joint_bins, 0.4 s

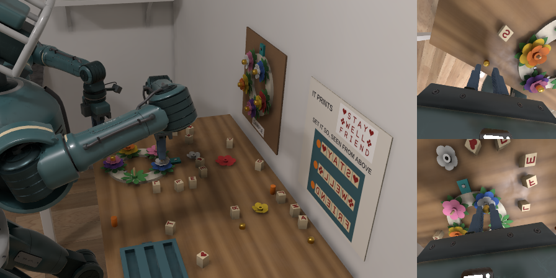R joints 106 3 -107 88 -73 75 -90, 420 56 64, -1 0 -100, -18 -98 0, 15. L joints 98 78 -99 141 90 -88 72, 289 271 51, -1 0 -100, 17 -99 0, 25. Torso joints 267. Base. Camera 28 -1060 753, 39 79 -48, 90 -43 1

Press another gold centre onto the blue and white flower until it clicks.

124 127 125 128 125 125 129 22 128 128 128 128 128 128 128 59 128 128 128 128
